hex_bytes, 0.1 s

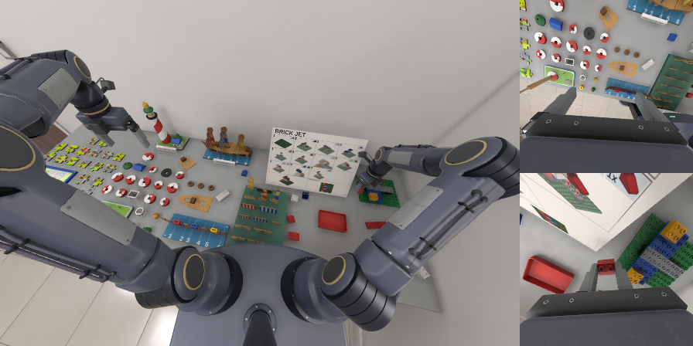R 469 707 402, 0 100 0, 89 0 45, 31. L -428 408 397, 0 100 0, 100 0 -6, 110. Base. Camera 806, 0 83 56, 100 0 0

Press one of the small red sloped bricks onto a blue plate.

7EE89D808802801717FFF800800800800800800000800800800
